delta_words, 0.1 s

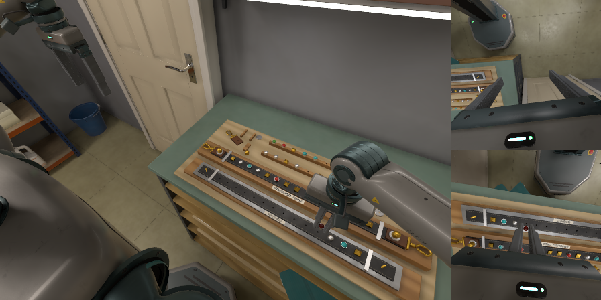R 210 583 236, 0 100 0, -82 0 58, 14. L -441 332 593, 0 100 0, -86 0 51, 128. Base. Camera 666, -6 74 67, 100 8 0

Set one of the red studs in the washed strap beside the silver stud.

R down 7 close 14 L right 0 tipaway 0 B500500500
